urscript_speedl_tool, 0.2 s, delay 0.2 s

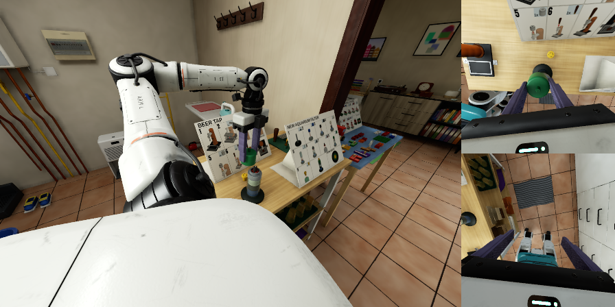R 283 150 20, 0 100 0, 23 0 -97, 128. L 67 314 485, 0 100 0, 72 1 69, 56. Base. Head 77 32. Camera 523, 0 54 84, 100 0 0

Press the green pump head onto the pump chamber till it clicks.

speedl(in_tool([0.000, 0.000, 0.000, 0.00, 0.00, 0.00]), a=5) # right
rq_move(0) # right
speedl(in_tool([-0.014, 0.012, 0.038, 0.00, 0.00, 0.00]), a=5) # left
rq_move(164) # left
set_base([0.000, 0.000, 0.00])
set_head([0.00, 0.00])
